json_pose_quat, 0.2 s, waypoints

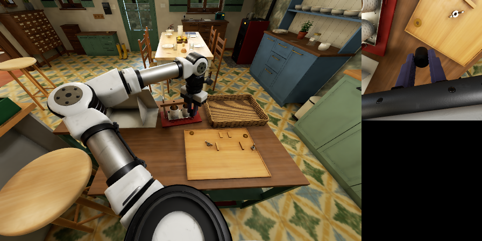R 678 -77 213, 0 -1 -100, -71 -71 1, 23. Base. Camera 250 -3 610, 68 -3 -73, -4 -100 0
{"arm": {"position": [0.678, -0.077, 0.213], "rotation": [0.004, 0.924, -0.383, 0.000], "gripper": 0.023}, "base": [0.000, 0.000, 0.000]}

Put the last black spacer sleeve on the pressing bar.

{"arm": {"position": [0.724, -0.032, 0.233], "rotation": [-0.001, 0.952, -0.305, 0.002], "gripper": 0.000}}
